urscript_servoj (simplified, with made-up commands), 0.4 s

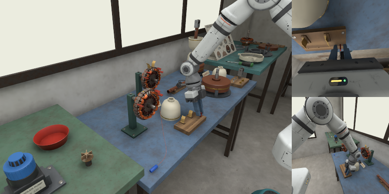R joints -20 46 102 3 52 6, 496 174 773, -33 -7 -94, 21 -98 0, 18. Torso joints 453. Base. Camera 9 817 1267, 73 -50 -47, -57 -82 -2
servoj([-0.3568, 0.8000, 1.7734, 0.0587, 0.9144, 0.0980])
rq_move(212)
set_torso([0.453])
set_base([0.000, 0.000, 0.0000])

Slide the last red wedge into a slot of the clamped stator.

servoj([-0.3566, 0.8012, 1.7718, 0.0587, 0.9149, 0.0979])
rq_move(254)
